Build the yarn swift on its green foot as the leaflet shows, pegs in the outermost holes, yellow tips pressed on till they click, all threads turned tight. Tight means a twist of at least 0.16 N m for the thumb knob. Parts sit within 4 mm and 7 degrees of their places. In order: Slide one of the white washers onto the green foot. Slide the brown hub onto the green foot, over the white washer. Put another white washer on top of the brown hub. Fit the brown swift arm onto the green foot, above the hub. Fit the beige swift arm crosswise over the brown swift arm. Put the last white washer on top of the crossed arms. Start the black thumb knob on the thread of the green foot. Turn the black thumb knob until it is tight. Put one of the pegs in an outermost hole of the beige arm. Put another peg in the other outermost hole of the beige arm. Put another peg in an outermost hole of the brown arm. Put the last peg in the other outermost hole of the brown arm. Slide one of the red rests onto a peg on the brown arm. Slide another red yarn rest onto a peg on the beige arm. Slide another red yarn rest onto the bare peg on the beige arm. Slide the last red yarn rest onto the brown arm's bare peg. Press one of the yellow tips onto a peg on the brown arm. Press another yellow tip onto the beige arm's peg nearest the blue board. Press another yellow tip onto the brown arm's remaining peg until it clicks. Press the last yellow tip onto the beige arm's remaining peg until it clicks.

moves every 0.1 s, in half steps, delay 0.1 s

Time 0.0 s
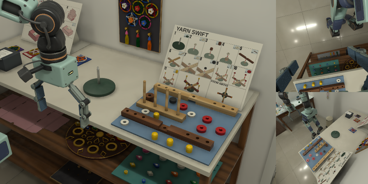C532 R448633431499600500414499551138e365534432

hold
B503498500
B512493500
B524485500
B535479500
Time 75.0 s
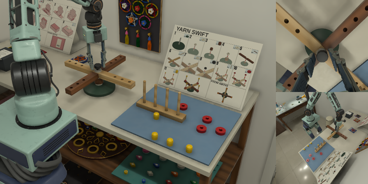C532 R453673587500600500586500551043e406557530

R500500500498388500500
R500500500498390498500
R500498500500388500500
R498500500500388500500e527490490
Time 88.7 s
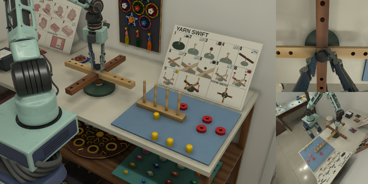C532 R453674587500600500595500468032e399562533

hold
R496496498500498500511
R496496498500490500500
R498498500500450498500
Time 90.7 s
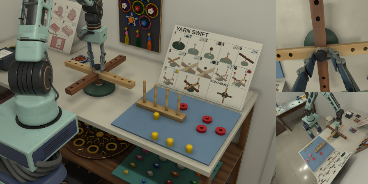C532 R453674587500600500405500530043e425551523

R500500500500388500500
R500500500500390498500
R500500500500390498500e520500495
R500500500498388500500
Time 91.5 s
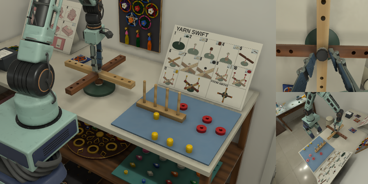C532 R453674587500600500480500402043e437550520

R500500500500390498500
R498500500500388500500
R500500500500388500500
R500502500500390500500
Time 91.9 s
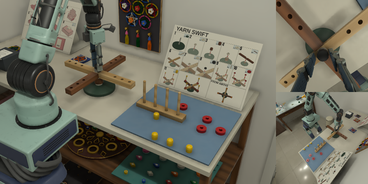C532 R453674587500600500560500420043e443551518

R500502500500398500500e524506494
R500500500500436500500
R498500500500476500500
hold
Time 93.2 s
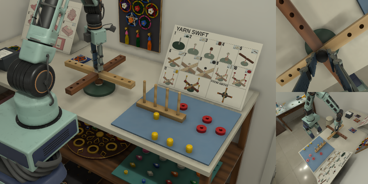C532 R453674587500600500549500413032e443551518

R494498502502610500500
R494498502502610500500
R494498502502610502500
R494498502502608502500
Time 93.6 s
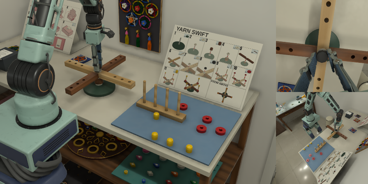C532 R453674587500600499469499405032e437550520

R494498504502610500500
R494498504502610500500e464500508
R494498504502610500500
R496498504502612500500
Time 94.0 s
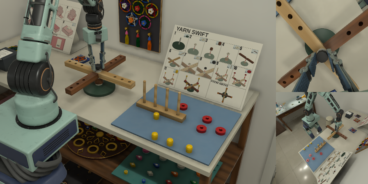C532 R453674587500600499410500456032e431550522

R496498504502610500500
R496498504502608500500
R496498504502608500500
R498498504502610500500
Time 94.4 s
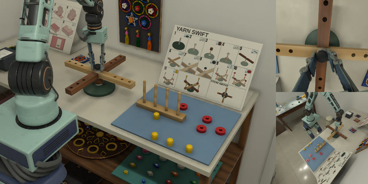C532 R453674587500600499406500535032e425551523

R498498504502612500500e463506510
R498498504502612500500
R498498504502608500500
R500498502502606500500
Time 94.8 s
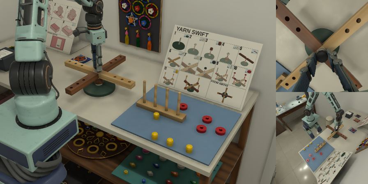C532 R453674587499600499463501593032e418552526

R500498502502610498500
R500498502502610498500
R500498502502610500500
R500498500502606500500
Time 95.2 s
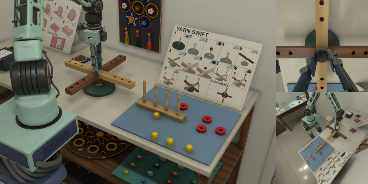C532 R453674587500600499542501591032e412555528

R500498500502606498500
R500498500502600498500e461516513
R498498500502566498500
hold
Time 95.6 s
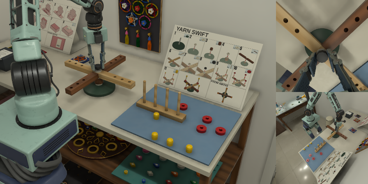C532 R453675587499600500594501535032e405558531

hold
R498496498500500498500
hold
hold
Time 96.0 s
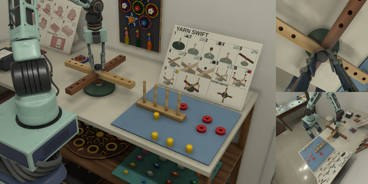C532 R453675587499600500597501524032e404558532

R498498498500512498500
R498498498500526500500
R498498498500532500500
R498498498500532498500
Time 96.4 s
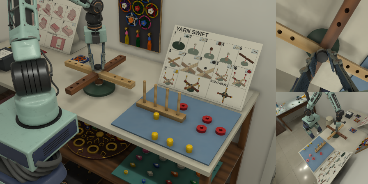C532 R453675587499600500599501514032e403559532

R498498498500532500500
R498498498500532500500
R498498498500532498500
R498496498500532500500
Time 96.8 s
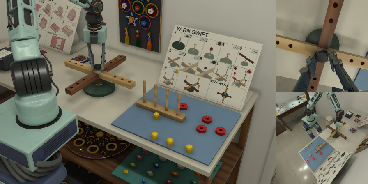C532 R453675587500600500599500490032e401560533

R496496498500532500500
R496496498500532500500
R496496498500526500500
R496496498500518500500
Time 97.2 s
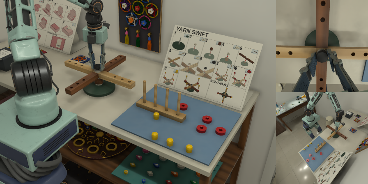C532 R453675587500600500594500467032e399562533

R500500500500492500500
hold
hold
hold
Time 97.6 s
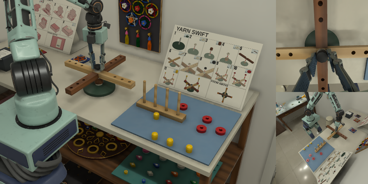C532 R453675587500600500594500465032e399562534

hold
R498500500500496500514
hold
hold
hold
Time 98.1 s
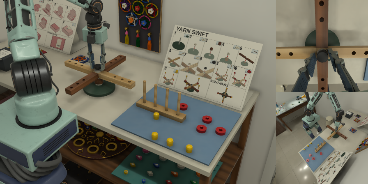C532 R453675587500600500594500466045e399562533

hold
hold
R506476496500502500500
R515456487500502500478
R544456465500494500500
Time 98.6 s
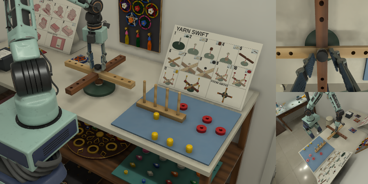C532 R454673587500600500594500466046e399561533

R573470445500484500500
R588480436498478500500
R588484434498476500500
R588486434498474500500
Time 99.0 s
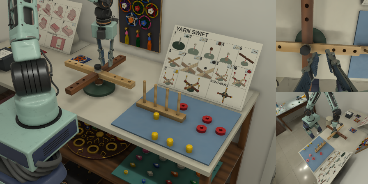C532 R467665577500600500597500476024e406555528

R590488432500472498500
R588490432500472498500
R586490434498474500500
R588492434498476500500
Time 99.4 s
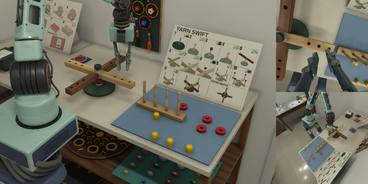C532 R486663563500600501600500496024e419551524

R584496436498478498500e550504499
R567504448500486498500
R548510463500492498500
R525508482
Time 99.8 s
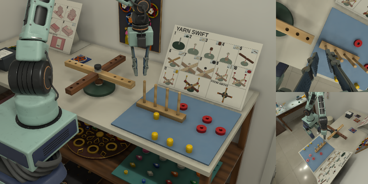C532 R503662550500600500599500511024e430551524

hold
hold
hold
R500522500
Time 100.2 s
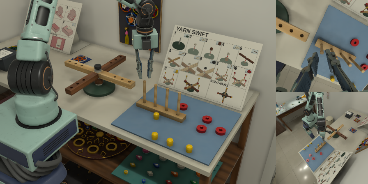C532 R507663547500600500599500513024e433552524

R498544500
R500552500
R500542502
R498526500
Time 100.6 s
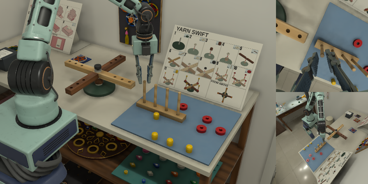C532 R507670547500600500599500513024e434555527

hold
hold
R500498500500500500476
hold
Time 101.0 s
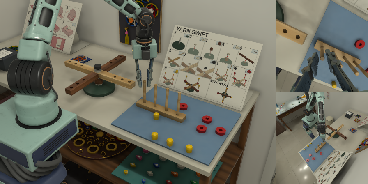C532 R506674547500600500599500513024e435556528

hold
hold
hold
hold
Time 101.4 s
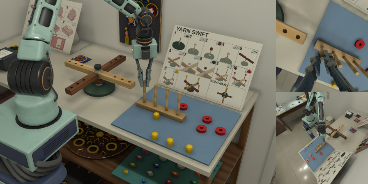C532 R506674547500600500599500513011e435556528

hold
hold
R500474500
R498442500
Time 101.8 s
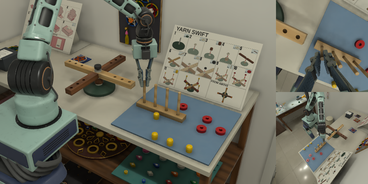C532 R506673547500600500599500513011e435556528

R490414503
R476404506500498502500
R453406511500490502500
R429418517498480500500
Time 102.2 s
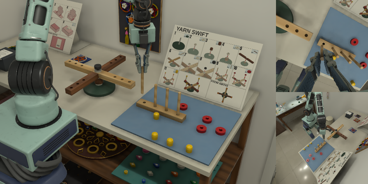C532 R503655548500600501599500514011e430549520

R409442526498468500500
R400466533498458502500
R396484541498450502500
R397494547500446502500
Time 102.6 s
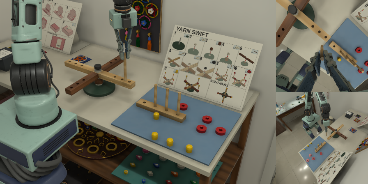C532 R483644554500600500592500539011e419540506

R397500553500442502500e474492478
R401502557500440502500
R404502560500440500500
R408502564500438500500
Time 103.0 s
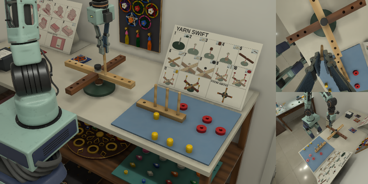C532 R461643565500600500566500575011e414538501

R410502570500436502500
R415504574500438502500
R419504577500440502500
R421504581500440502500
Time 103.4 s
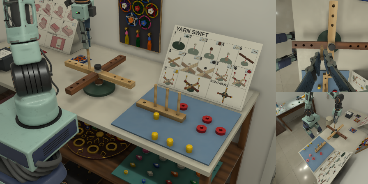C532 R442644580501600499525501597011e410540505

R423504585502444502500
R427506587502448500500
R430508589502452500500e476542560
R434512588502458502500
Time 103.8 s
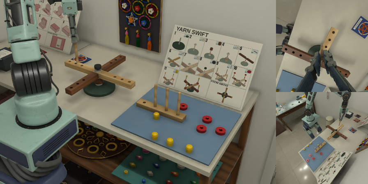C532 R426645599500600499483501599011e405547517

R452518569502472502500
R473520544502484500500
R487514521
hold
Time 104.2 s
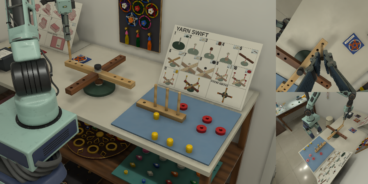C532 R416649612500600500465501594011e402556528

R500500500
hold
hold
R500502500
R500504498500500498500
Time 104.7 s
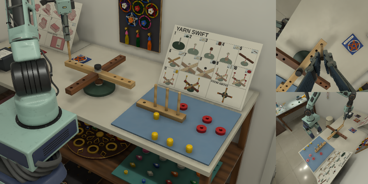C532 R416649612500600500465500594011e402556528

R498506498502500496500
R498506498502500496500
R500508498
R502510500
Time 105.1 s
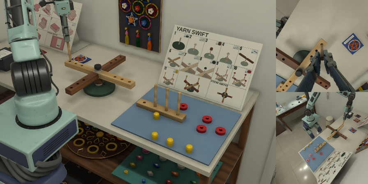C532 R416650612502600501465500594011e400556528

R500510500
R500508500
R498508500500500498500
R496508502
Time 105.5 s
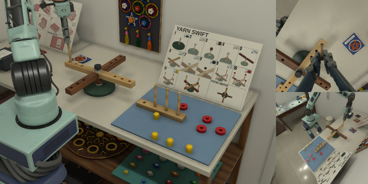C532 R416652612503600501465500594011e400556528

R496508502498500498500
R496506502498500498500
R496508502498500496500
R496508502
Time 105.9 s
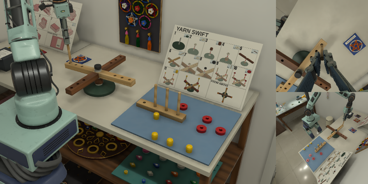C532 R415654612505600499465502594011e399558529

R496510502500500498500
R498510504500500498500
R498512504498500498500
R498516502
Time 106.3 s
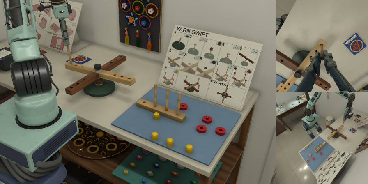C532 R414655613507600498465504594011e398559531

R498520500
R498522500500500500500
R498526500
R500528500
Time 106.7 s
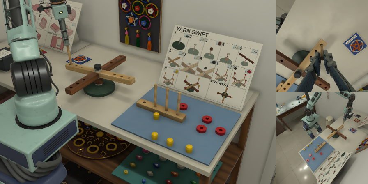C532 R414656613508600498465504594011e397560531

R500502502500500500500
hold
R502506500498500502500
hold
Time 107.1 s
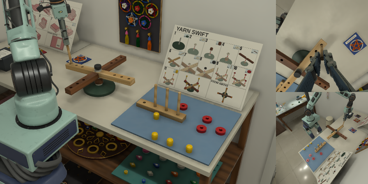C532 R414655613509600498465505594011e397560531

hold
R500508498500500500500
hold
R502500496500500502500
